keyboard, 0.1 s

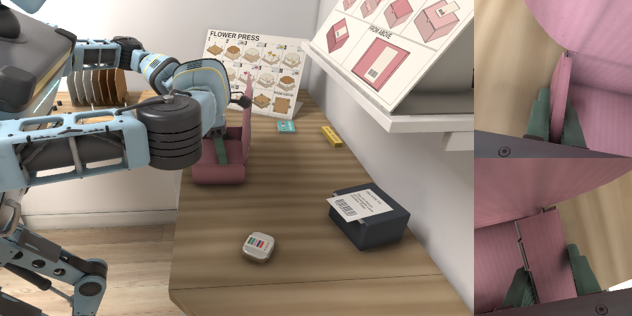R -29 438 713, 20 96 -21, 1 -22 -98, 34. L -14 495 918, 64 77 1, 2 0 -100, 9. Base. Camera 517, 1 53 85, 100 -2 0

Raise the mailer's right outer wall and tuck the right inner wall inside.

R> d2 f4 w4 i2 l1 z23 L> x9
